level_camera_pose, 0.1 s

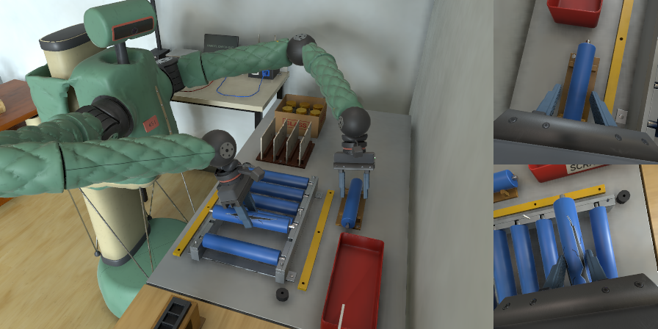R -7 663 752, 35 93 -12, -31 0 -95, 37. L 296 705 895, 1 90 -43, -92 17 34, 54. Base. Camera 760, -1 55 83, 100 3 0
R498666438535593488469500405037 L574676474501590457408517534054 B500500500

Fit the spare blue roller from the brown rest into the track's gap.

R505658433536593493485498401000 L574681474
